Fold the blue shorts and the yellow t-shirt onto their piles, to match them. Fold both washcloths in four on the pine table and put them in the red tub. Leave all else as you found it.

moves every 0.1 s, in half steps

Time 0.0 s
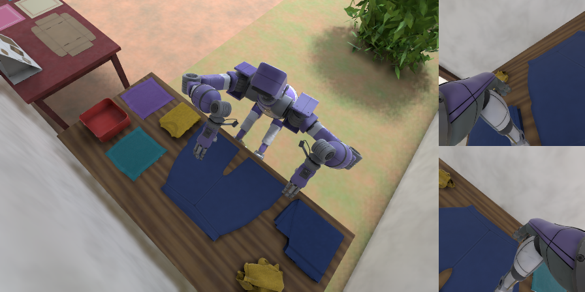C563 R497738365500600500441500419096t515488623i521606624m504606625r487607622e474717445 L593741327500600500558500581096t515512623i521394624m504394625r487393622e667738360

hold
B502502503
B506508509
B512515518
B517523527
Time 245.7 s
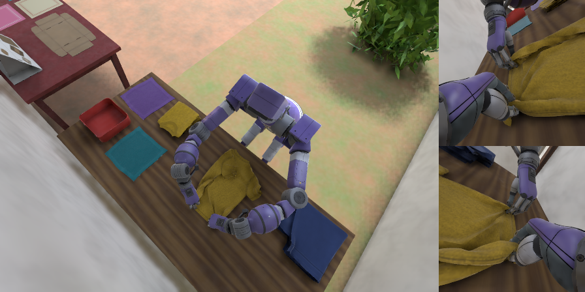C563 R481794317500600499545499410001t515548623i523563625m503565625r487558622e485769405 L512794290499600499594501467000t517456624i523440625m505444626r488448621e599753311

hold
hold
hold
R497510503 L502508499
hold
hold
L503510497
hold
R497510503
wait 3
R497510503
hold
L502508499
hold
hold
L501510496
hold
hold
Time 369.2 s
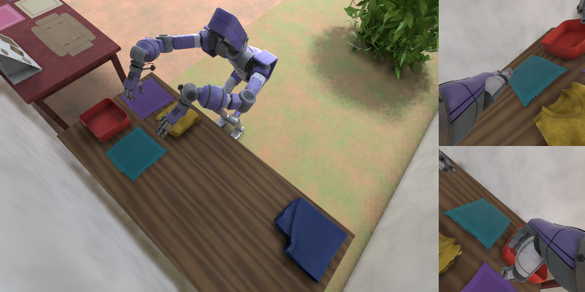C563 R397750451500600500445500417043t515518624i521576625m504576625r487576622e427735536 L453752406501600500576500565029t556396574i527357597m505347602r483358601e542728430

hold
L500500500
hold
Lt510507504i499504505m500502502
Lt523532521i497513514m500512511r500501501
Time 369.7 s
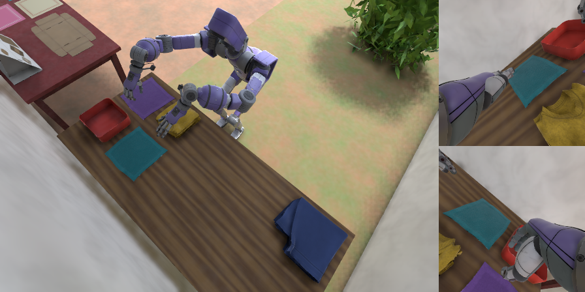C563 R397750451500600500445500417043t515518624i521576625m504576625r487576622e427735536 L453752406500600500576500565031t561400576i527359600m505348603r483358601e542728430

Lt514562538i495528522m499527518r502515511
Lt481586546i495530521m499532517r504524517
Lt442587531i497520512m500530512r504528515
Lt449555514i499511505m500520506r503519509
Lt465531499m500513503r501512504
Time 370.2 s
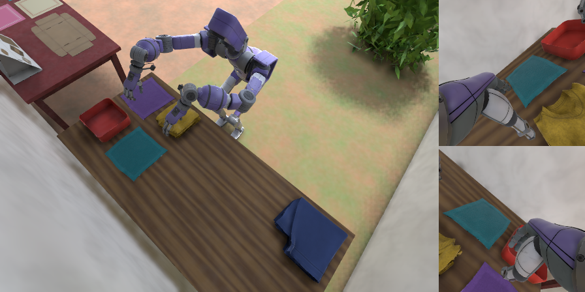C563 R397750451500600500445500417043t515518624i521576625m504576625r487576622e427735536 L453752406500600500576500565096t525504626i521392623m504389625r487389620e542728430

Lt488512497
Lt493506498
B506499500
Lr500501500 B518498500
B531496499
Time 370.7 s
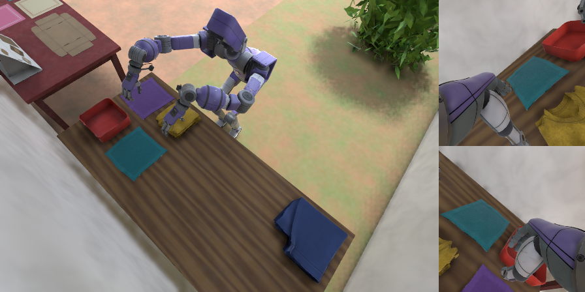C563 R394750448499600499445499417043t515518624i521576625m504576625r487576622e424735534 L449752403500600500576500565096t515512623i521394624m504394625r487393621e540728428

B542494499
B551493499
B557492499
B560491498
B562491498
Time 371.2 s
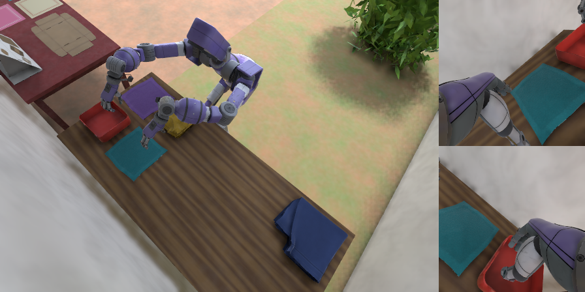C563 R370750429500600500444500417043t515518624i521576625m504576625r487576622e403735516 L425752384500600500576500565096t515512623i521394624m504394625r487393621e518728410

B562492499
B558493499
B553493499
B543494499
B533495499
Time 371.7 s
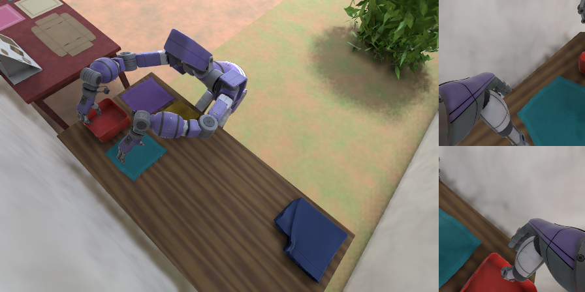C563 R348751410500600500444500417043t515518624i521576625m504576625r487576622e380735497 L403753365501600500577499564096t515512623i521394624m504394625r487393621e494728390

B521497499
B509499500
hold
hold
hold
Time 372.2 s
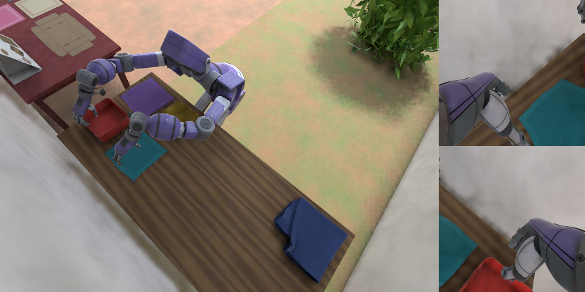C563 R345750408500600500444500417043t515518624i521576625m504576625r487576622e376735493 L401752363500600500577500564096t515512623i521394624m504394625r487393621e490728386

hold
hold
hold
R506504487t500503500i500498500m500498500r500498500 L498506493t500493501i500502501m500502500r500503500
R513512470t500504500m500499500r500496500 L496516484500498500500t500488501i500507501m500508500r500508500
